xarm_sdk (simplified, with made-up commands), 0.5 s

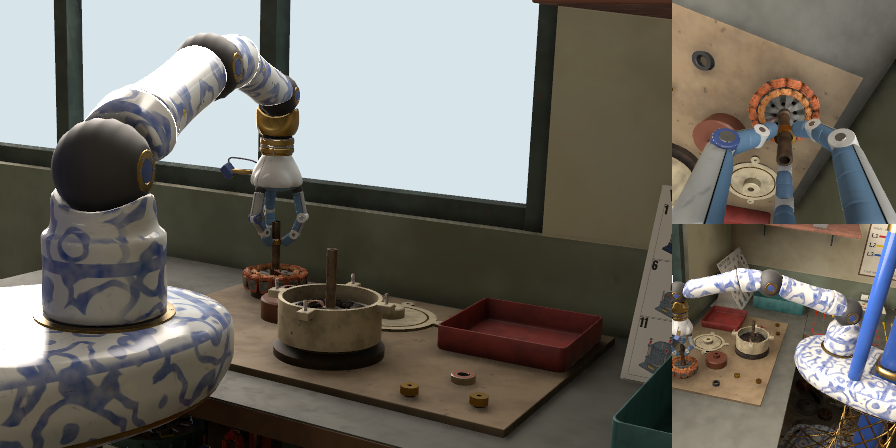R 563 399 116, 0 0 -100, 98 18 0, 19, tips 0 -17 146, 16 9 146, -15 9 146. Base. Camera -406 -1039 473, 60 78 -19, 80 -60 3
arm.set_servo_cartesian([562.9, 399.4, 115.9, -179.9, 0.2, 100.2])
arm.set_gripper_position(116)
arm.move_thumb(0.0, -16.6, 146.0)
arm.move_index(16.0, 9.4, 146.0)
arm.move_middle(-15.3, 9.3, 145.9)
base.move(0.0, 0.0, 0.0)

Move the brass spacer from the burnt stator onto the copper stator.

arm.set_servo_cartesian([562.9, 399.7, 73.5, -179.9, 0.1, 100.2])
arm.set_gripper_position(27)
arm.move_thumb(0.0, -5.2, 141.0)
arm.move_index(1.3, 0.8, 137.7)
arm.move_middle(0.1, 1.1, 137.7)
base.move(0.1, 0.0, 0.0)
